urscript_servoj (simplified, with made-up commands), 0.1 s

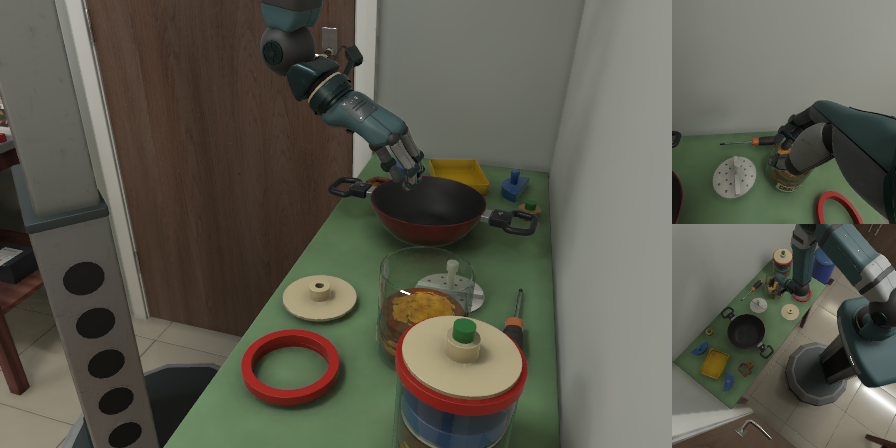R joints 62 69 119 -59 33, 317 -414 220, 43 -11 -90, 4 -99 14, 17, tips 15 31 125, 24 63 125, 6 62 125. Torso joints 944. Base. Camera -137 -974 531, 46 75 -48, 85 -52 0
servoj([1.0794, 1.2126, 2.0689, -1.0247, 0.5767])
rq_move(210)
set_thumb([0.015, 0.031, 0.125])
set_index([0.024, 0.063, 0.125])
set_middle([0.006, 0.062, 0.125])
set_torso([0.944])
set_base([0.000, 0.000, 0.0000])

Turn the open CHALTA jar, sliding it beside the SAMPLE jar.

servoj([1.1467, 1.2427, 1.9459, -0.9038, 0.6345])
rq_move(209)
set_index([0.024, 0.062, 0.125])
set_middle([0.006, 0.063, 0.126])
set_base([0.000, 0.000, 0.0003])
